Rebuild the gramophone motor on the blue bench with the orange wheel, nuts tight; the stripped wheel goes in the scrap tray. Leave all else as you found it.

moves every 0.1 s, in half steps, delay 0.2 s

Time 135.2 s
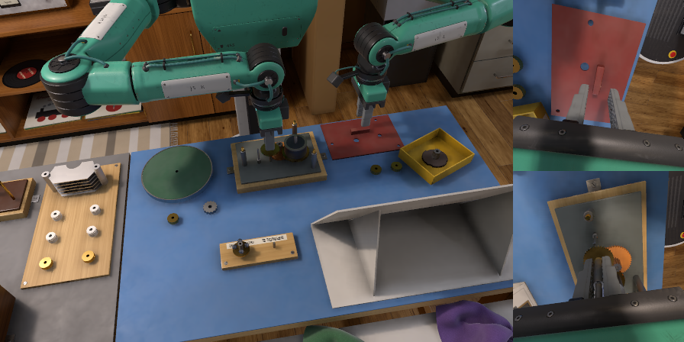C548 R494672424500600500488500599011e401616418 L552681450500600500487500599028e638625486

hold
R498502502 L500504502
R498510502 L500512500
R498520502 L500524500
R498524502 L500534502
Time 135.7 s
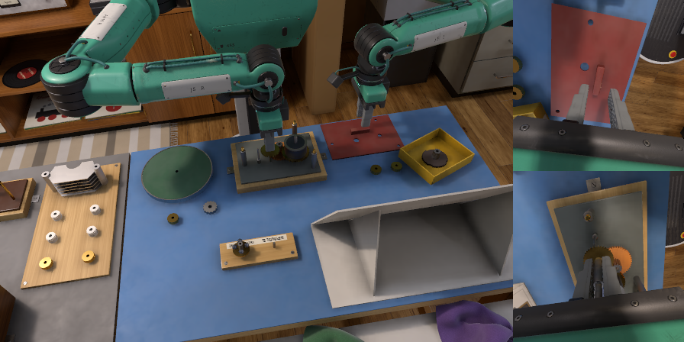C548 R494673424500600500488500599011e401616418 L552682450500600500487500599028e638625486

R500518502 L498536502
R500510502 L498530502
L498516502
L500508502
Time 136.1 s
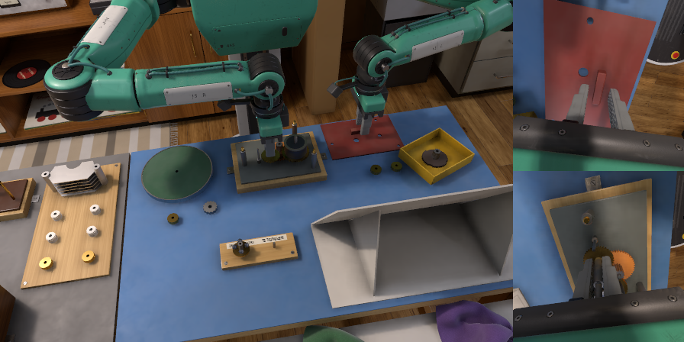C548 R494678424500600500488500599011e401619418 L552689450500600500487500599028e638628486

hold
hold
L498496502500500500472
hold
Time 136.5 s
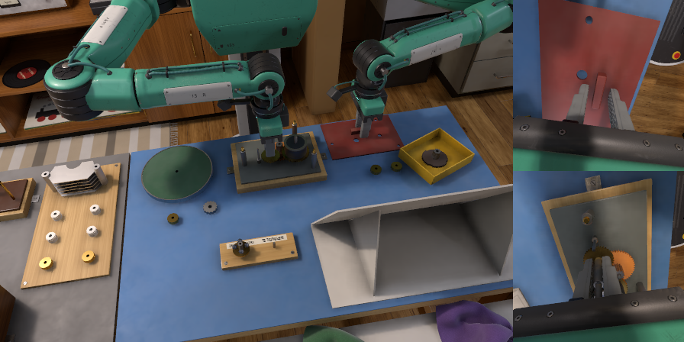C548 R494678424500600500488500599011e401619418 L553691450500600500487500599028e638629487

hold
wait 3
R498504502500500498521
hold
hold
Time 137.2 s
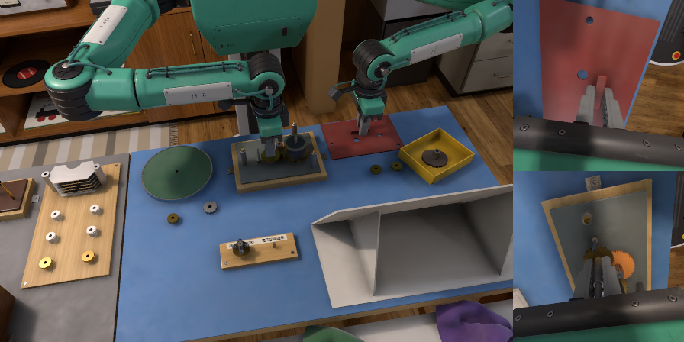C548 R494678424500600500488500599011e401619418 L552691450500600500487500599012e638629487

hold
R498494504
R498488502
R498472502e504478499
